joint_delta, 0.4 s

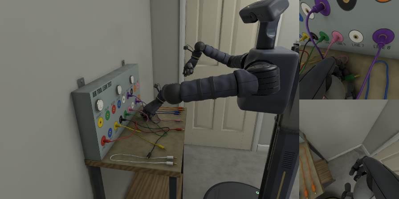R joints 55 70 -35 119 79 -96 91, 465 -303 1050, -8 52 -85, 70 -58 -42, 11, tips 17 28 106, 17 66 108, 6 43 74, -10 40 66, -22 39 60. L joints 79 12 -100 80 42 -87 137, 633 42 855, 25 -19 -95, -57 -82 1, 10, tips 18 -29 106, 18 -65 107, 6 -43 74, -10 -40 66, -22 -39 59. Torso joints 683. Base. Camera 171 988 1369, 40 -85 -35, -91 -41 -5

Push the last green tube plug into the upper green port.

R502497499497499498499499t500500500i500500500m500500500l500500500 L496499498495499505499494t500496501i500504501m500500500r500500500l500500500 B500500500
